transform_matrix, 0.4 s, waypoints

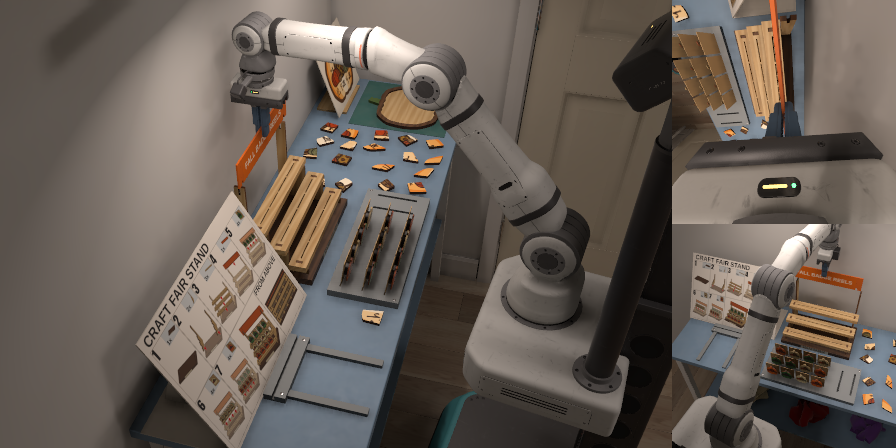R 703 -24 1089, 0 0 -100, 99 13 0, 3. Camera 1 1181 2010, 31 -69 -65, -92 -40 -1
matrix: -0.131 0.991 0.000 0.703 0.991 0.131 -0.003 -0.024 -0.003 0.000 -1.000 1.089; gripper: 0.003

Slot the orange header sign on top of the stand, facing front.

matrix: -0.130 0.991 -0.003 0.720 0.991 0.130 -0.010 -0.041 -0.010 -0.004 -1.000 1.075; gripper: 0.000
